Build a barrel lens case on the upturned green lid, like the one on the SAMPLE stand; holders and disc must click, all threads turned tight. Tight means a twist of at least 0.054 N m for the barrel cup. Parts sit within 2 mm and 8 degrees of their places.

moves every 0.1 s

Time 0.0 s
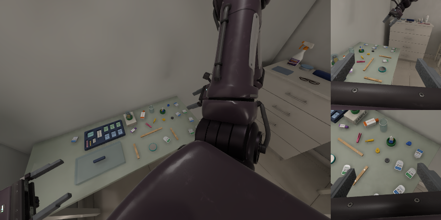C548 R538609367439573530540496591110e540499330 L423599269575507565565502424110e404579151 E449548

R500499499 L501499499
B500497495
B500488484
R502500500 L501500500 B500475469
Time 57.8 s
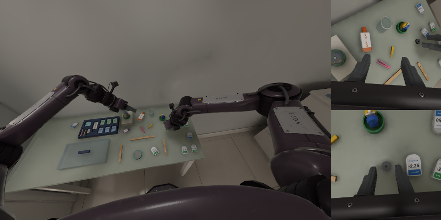C550 R509656347485592536592500538032e588560310 L451628357547584526583468454054e388572270 E491550

R501500499 L486513523502478525500
L487511521503480523500
L491508515503485518500
L494504509503490512500
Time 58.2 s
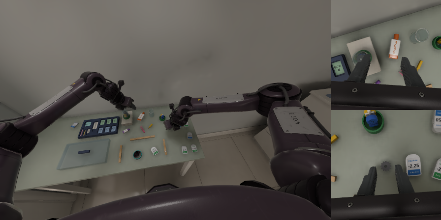C550 R509657347485592536592500538032e588560310 L445632365511592537597497478054e395570278 E491550

L497502503502495506500
hold
hold
hold
hold
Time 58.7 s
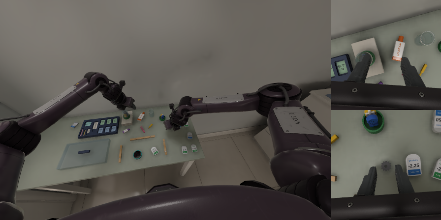C550 R509657347485592536592500538032e588561310 L445632366507592538598500481054e396570279 E491550

hold
L501499498
hold
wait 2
R499502500
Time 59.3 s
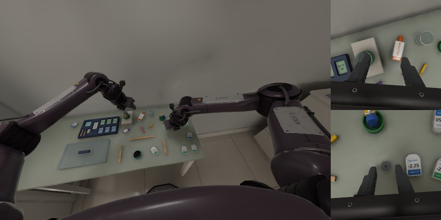C550 R509657347485592536592500538032e588561310 L445632366507592538598500481054e396570279 E491550

R499506502
R498511504500500499500
R497513504
R498512504
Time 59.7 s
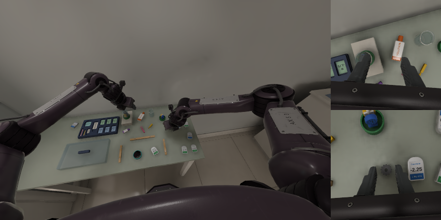C550 R508661349486592536592500538032e585563311 L445632366507592538598500481054e396570279 E491550

R500511502e494503502
R500507500
R499503500
R500501500
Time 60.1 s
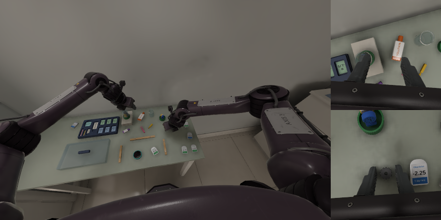C550 R508665349486592536592500538032e583564312 L445633366507592538598500481054e396570279 E491550

hold
hold
R500499499500499500468
hold
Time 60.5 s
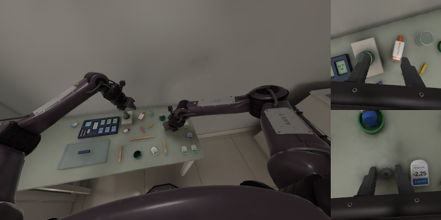C550 R508665350485592536592500539032e583564312 L445633366507592538598500481054e396570279 E491550

hold
hold
hold
hold
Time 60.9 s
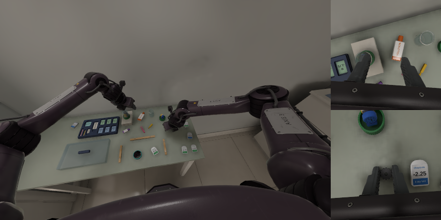C550 R508665350485592536592500539021e584564312 L445633366507592538598500481054e396570279 E491550

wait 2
R501494499
R501488499
R499479501
R497472504500498500500
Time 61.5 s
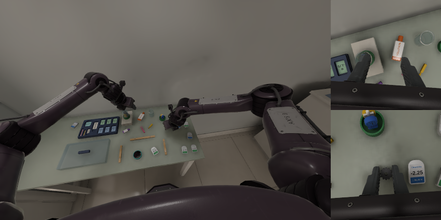C550 R508661350485592536592500539021e585562311 L445633366507592538598500481054e396570279 E491550

R491468512500493500500
R486469519500489500500
R484477522500487500500
R486488520500488500500
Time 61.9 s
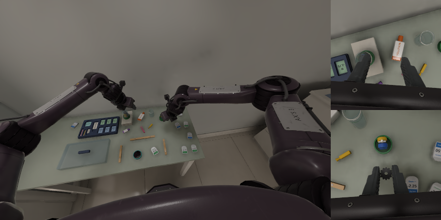C550 R503648357480592533585500552021e583556313 L445633366507592538598500481054e396570279 E491550

R491498512500493500500
R496503504501497500500
hold
hold
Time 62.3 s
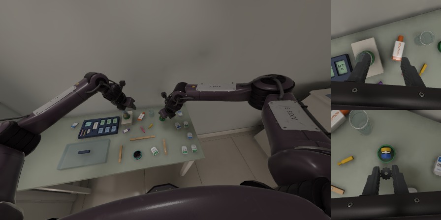C550 R500648361478592532582499558021e581556314 L445633366507592538598500481054e396570279 E491550

R501500499
hold
hold
R500499499
hold
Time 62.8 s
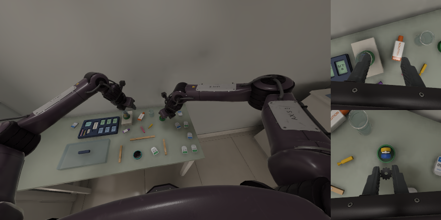C550 R500648361478592532582499558021e581556314 L445633366507592538598500481054e396570279 E491550

R498499502
R495500507
R492501512499500500500
R490501515
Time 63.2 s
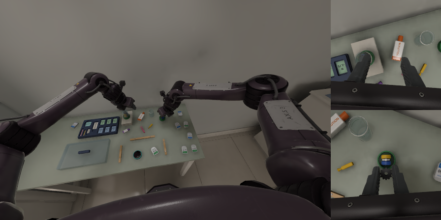C550 R497649365478592531582500558021e577556315 L445633366507592538598500481054e396570279 E491550

R491502514500499500500
R493503510
R496503505
R499502502
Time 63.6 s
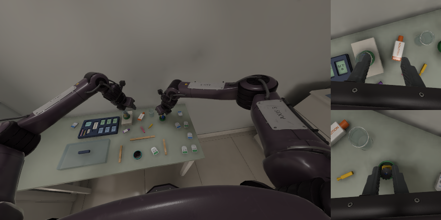C550 R495650369478592531581500559021e572557316 L445633366507592538598500481054e396570279 E491550

R500500501
hold
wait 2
R501500499
hold
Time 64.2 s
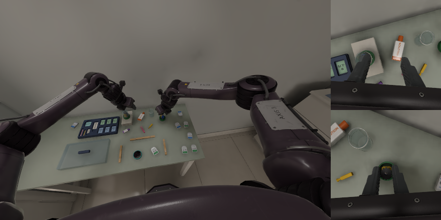C550 R494650370478592532581500559021e572558316 L445633366507592538598500481054e396570279 E491550

R501501499500499500500
R501501499
R501503499
R500504499
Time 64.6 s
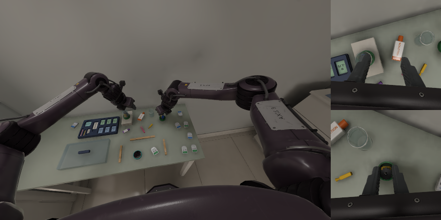C550 R495652370478592531581500559021e572558316 L445633366507592538598500481054e396570279 E491550

R500504498
R501505498
R501506499
R501506499
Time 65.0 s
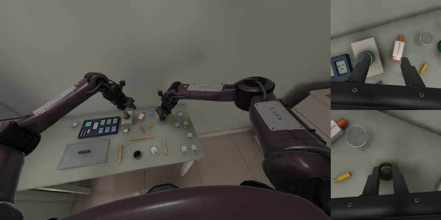C550 R494653370477592531581500559021e571559316 L445632366507592538598500481054e396570279 E491550

R501508499500499500500
R501510499
hold
R501508498
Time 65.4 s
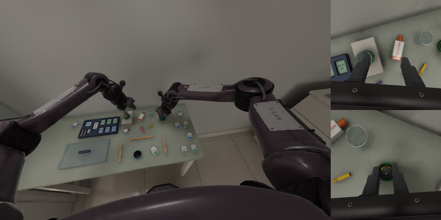C550 R494654371477592532580500560021e571560317 L445633366507592539598500480054e396570280 E491550

R501505498
R502501498
R502497498
R501494498e497496501
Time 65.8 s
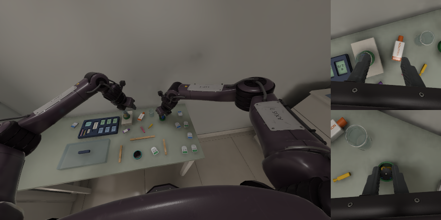C550 R495653370477592531580500560021e572559316 L445633366508592538598500480054e397570279 E491550

Re497495501
R500496498
hold
hold
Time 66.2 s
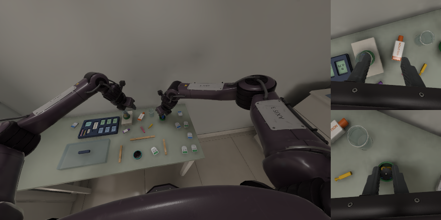C550 R495652369477592531580499560021e572558316 L445633366507592538598500481054e396570279 E491550

hold
R501501499
R501502499
R501502499
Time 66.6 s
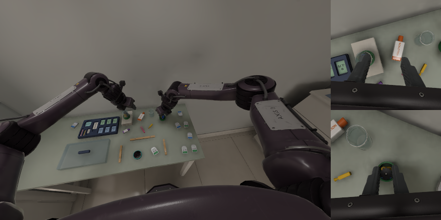C550 R495653370477592531580500560021e572558316 L445633366507592538598500481054e396570279 E491550

R500502500501501500511
hold
hold
hold
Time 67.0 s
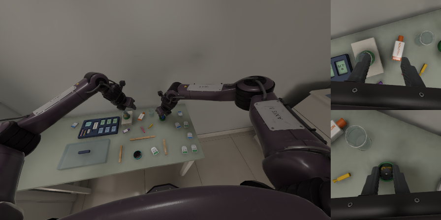C550 R495653370477592532581499559030e571558316 L445633366507592538598500481054e396570279 E491550

hold
hold
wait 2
R502495497 L509499501
R504490495 L520500503
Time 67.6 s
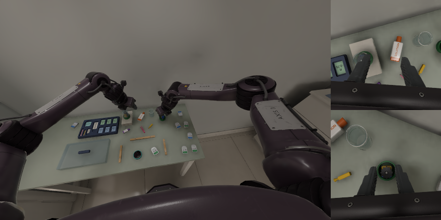C550 R495652369478592532581499559032e572558316 L448633366508592538598500480054e398570280 E491550

R508482493500500501500 L533503506
R513477491500501501522 L544507508
R522473488500504500500 L549514509
R531472487500508500500 L547521509
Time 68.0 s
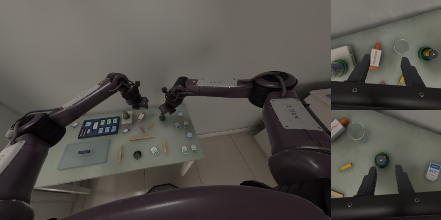C550 R502642365478592533583500556040e580553314 L466638370507592538598500481054e409572287 E491550

R539474485501511501500 L535524507
R544479484501513501500 L522522504
R545484484501514501500 L510517501
R542490485501513501500 L503511499
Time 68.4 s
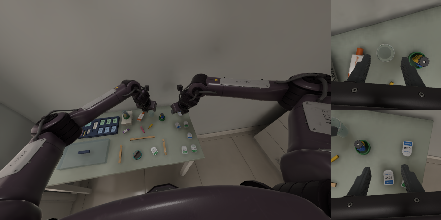C550 R519634360483591538591500541054e597549306 L474646372507592538598500481054e418575291 E491550

R533495488501510501500e524498483
R522498492501506500500e514498490 L499501499
R510500496501503500500e505499497
hold
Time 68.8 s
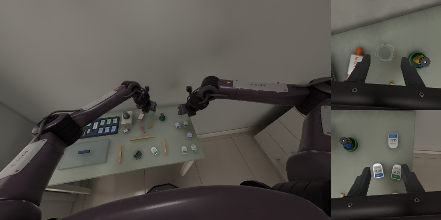C550 R529633356486590541595501531054e605548300 L474647373507592538598500480054e419576291 E491550

hold
hold
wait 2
R499499498 L499499498
L498498498
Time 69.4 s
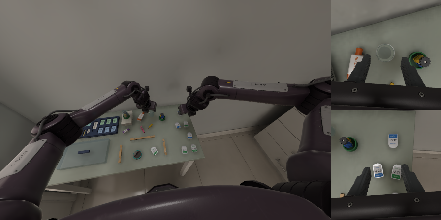C550 R529633356486590541595501531054e605548300 L474647372507592538598500481054e418576291 E491550

hold
R499499499
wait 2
L500503501
L500508503
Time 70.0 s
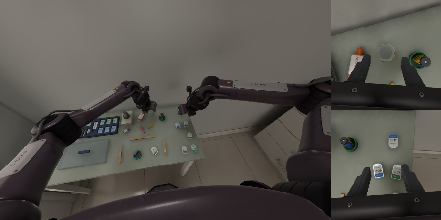C550 R529633356486590541595501531054e605548300 L474647373507592538598500480054e419576291 E491550

R499499499 L500515504
L500520506500499500500
L501519506
L501516505500500499500
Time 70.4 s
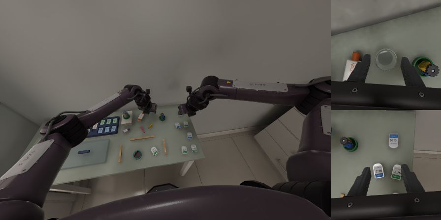C550 R529633356486590541595501531054e605548300 L475655376507592538598500481054e423578292 E491550

L500510504
L499505502
hold
L500500498
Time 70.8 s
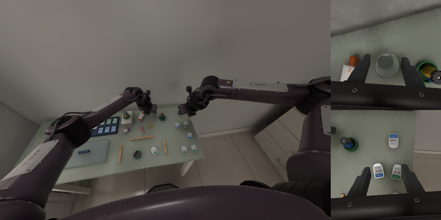C550 R529633356486590541595501531054e605548300 L475659377508592538598499481054e425579292 E491550

L500499498500500500460
L499499498500500500460
L499499499500500500460
L499499499500500500460
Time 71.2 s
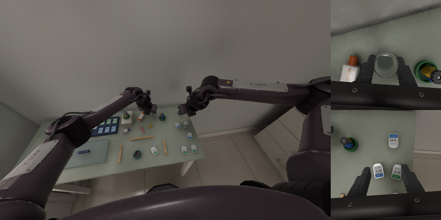C550 R529633356486590541595501531054e605548300 L475659377508592538598500481037e425579292 E491550

L499499499500500500463
hold
L500499498
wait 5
R496496496500495503500 L499494499
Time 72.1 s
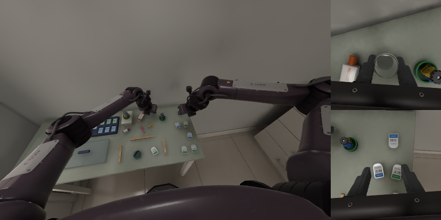C550 R529633356486590541595501531054e605548300 L475659377508592538598500481037e425579292 E491550

R491493493501490507500 L499488498
R485490488503483512500 L499480497501500499500
R480487484504476517500 L500475495500500496500
R477484483507473521500 L501474489499499489500
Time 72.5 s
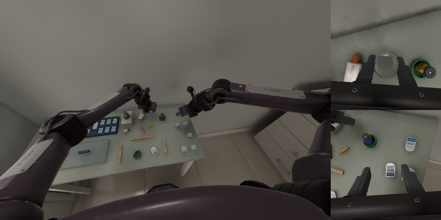C550 R523629352461584537583515553054e614550291 L475651376510592538598497481037e421577292 E491550

R475484482511473523500 L504476483499499481500
R475485481514474524500 L505479476498498473500
R476486481516476525500 L507479472497498467500
R478488481518479526500 L507479470497499465500
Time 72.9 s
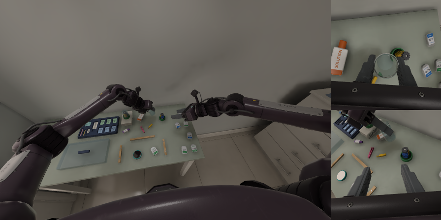C550 R513623344423557528549525584054e621555280 L478642367542583537591461485037e405582281 E491550

R479490481520481526500 L507478470496499464500
R480492482521484526500 L507477470495499465500
R480494483521488525500e487520517 L506477470494500465500
R481495486517492520500e484522518 L505476470494501465500
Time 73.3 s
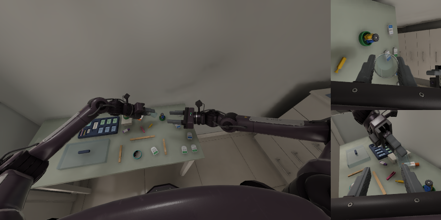C550 R504619337403516518520509598054e619563282 L481632355578554533560420490037e394591264 E491550

R481497490512495515500e484521517 L504475470494502465500
R484499494507497508500e487516513 L504476470494503466500
R489499498e491509508 L503478472494503469500
R494499500e495503505 L502483478496502476500
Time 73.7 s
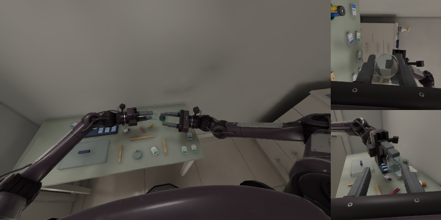C550 R498618335401501514514500599054e615569287 L483622342596513526515401498037e393599251 E491550

L501488486498501484500
L501494493499501492500
hold
hold
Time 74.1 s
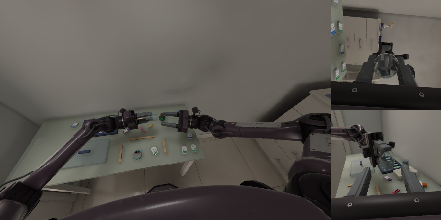C550 R497619335401501514514500599054e614569287 L483619339597500525500400500037e394602248 E491550

hold
hold
R497499499500500501500
R493499500
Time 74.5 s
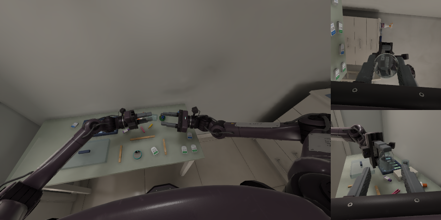C550 R496619335401500514514500599054e614569287 L483619339597500525500400499037e394602248 E491550

R488500501500500501500
R484499502
R483499502500500501500
R483499502
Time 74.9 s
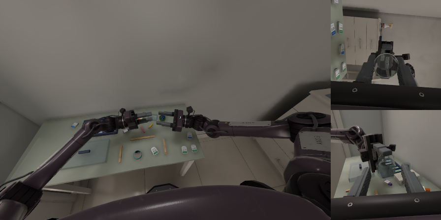C550 R490619336401499514514501599054e610572291 L483619339597500525500400499037e394602248 E491550

R485499501
R486499501
R490499500
R494500500
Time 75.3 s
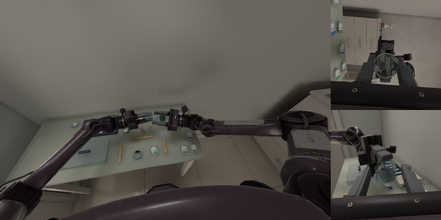C550 R484619337401499514514501599054e607574294 L483619339597500525500400499037e394602247 E491550

R497500499
R499499499
hold
R500499499501500500460
R500499499501500500460
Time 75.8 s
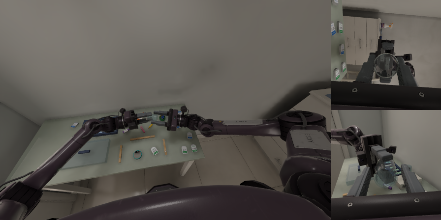C550 R484619337401499514514500599054e606574294 L483619339597500525500400499037e394602247 E491550

R500500499500500500460
R501500499500500500460
R501499499500500500463
hold
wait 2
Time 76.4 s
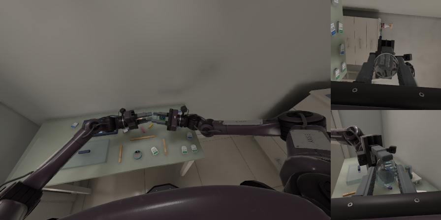C550 R484619337401499514514500599037e606574294 L483619339597500525500400500037e394602248 E491550

hold
hold
hold
hold
R501500499
hold
hold
hold
L499499498500500500517
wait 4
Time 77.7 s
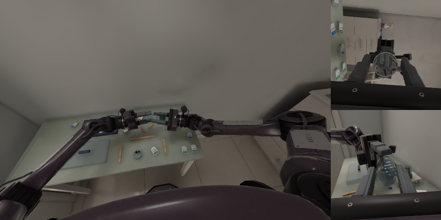C550 R484619337401499514514500599037e607574294 L483619339597500525500400500054e394602247 E491550

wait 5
L501499500
hold
hold
hold
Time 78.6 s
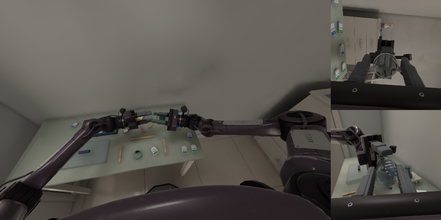C550 R484619337401499514514500599037e607574294 L483619339597500525500400500054e394602248 E491550

R503499498 L494499499
R507499498 L487500500
R512499498500500499500 L477500502
R515500499501500496500 L469500503500500502500
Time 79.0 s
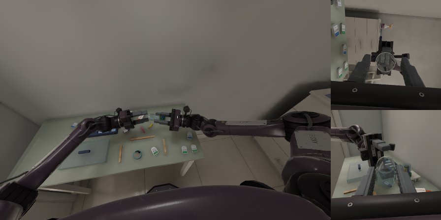C550 R488619337401500514514500599037e608573292 L475619340597501525501400500054e392600247 E491550

R513501505502500489500 L467501502501498509500
R510502512503499481500 L470502499502497517500
R506504518505498473500 L473504496502496526500
R505507522506497467500e491462518 L476506495503496532500
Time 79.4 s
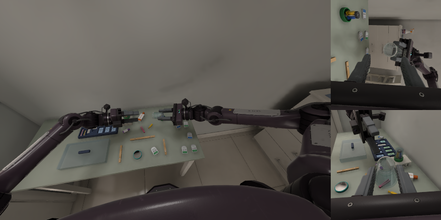C550 R491621344406530513511490599037e612563292 L463621340591529530531405498054e384590244 E491550

R505508524505495464500e480460526 L476508494504496534500
R506510526505494463500 L475509494503496534500
R507511525504493464500 L475510494503496535500
R509513524503492464500 L475512494503496535500
